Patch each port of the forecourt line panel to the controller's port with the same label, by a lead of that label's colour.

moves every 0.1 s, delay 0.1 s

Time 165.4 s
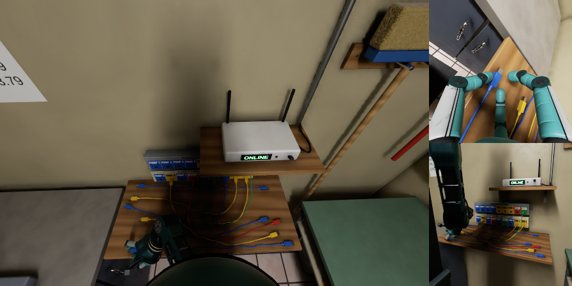C547 R418702299429568517487464592032t500476652i521512653m479512652e491649250

Rt500503500i497498500m502499500
R500503500t500505500i495497500m504498500
R500504500
R500504500t500504500i495497500m504498500
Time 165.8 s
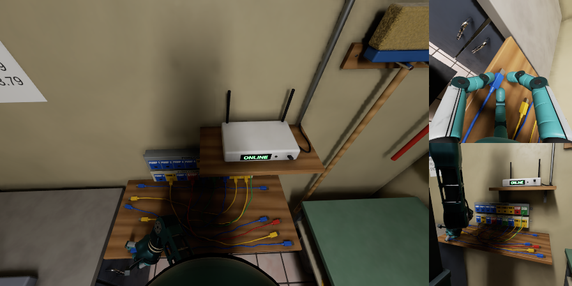C547 R417703299429568517487463592025t500480652i518510653m481511652e490649250

Rt500504500i495497500m504498500
Rt500504501i495497500
Rt500499500i495497499m499500500
R500503500i495497500
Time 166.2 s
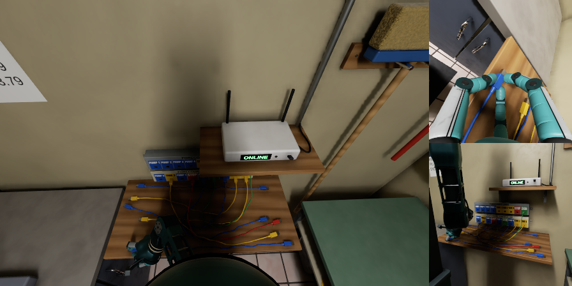C547 R417704299428568517487463592016t500484653i512507653m484510653e490649250

Ri495497500
hold
Ri495497500
Rt500502500i496498498m503498499
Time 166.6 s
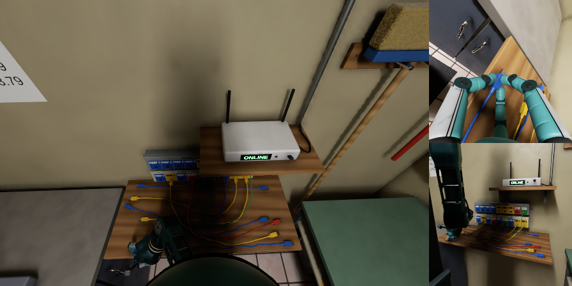C547 R417704299428568517487463592013t500483652i507504653m483510652e491649250

Rt500506498i492496494m508495496
Rt500504498i494496495m507496497
Rt500504498i493496495
R501501500t500505498m507496497
R501498500t500506497i493496496m508495496
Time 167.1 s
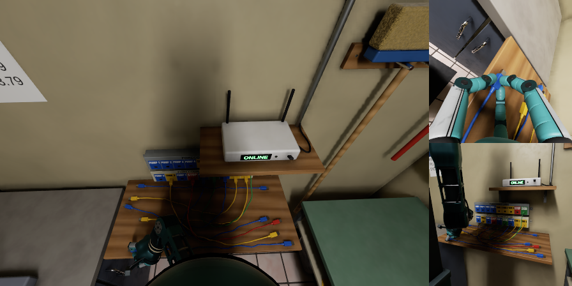C547 R417704299428568517487463592010t500484652i506503651m485509652e491649250

R500493500t500507497m509495496
R500489500t500506498i497498499m506496497
R500486500i499499500m506496497
R500486500t500506497i500499500m506496497
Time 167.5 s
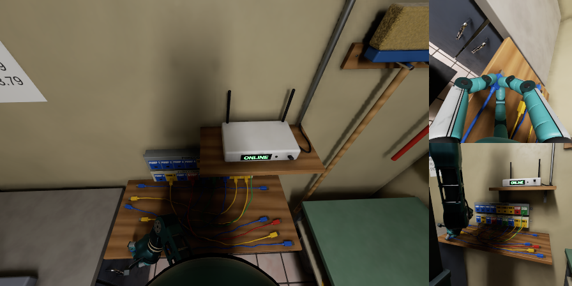C547 R418701299429568517487464592008t500484652i503502650m485509651e491649250

R499488500m506496497
R499492500
hold
Ri500499500m506495497
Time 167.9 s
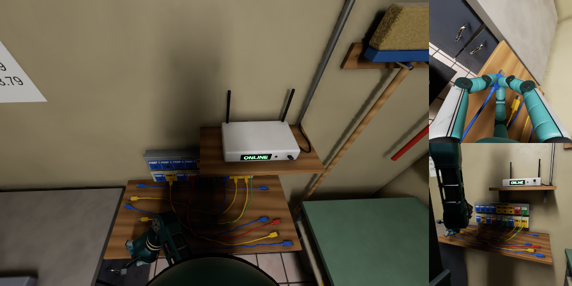C547 R418696299429568517487464592008t500484652i503502650m485509651e491649250

Ri500499500m506495497
Ri500499500m506495496
R500500501t500508496i499498499m508493495
R500499503500501500500t500512494i493495496m513490492
R500497508500502500500t500513493i493495495m514490491
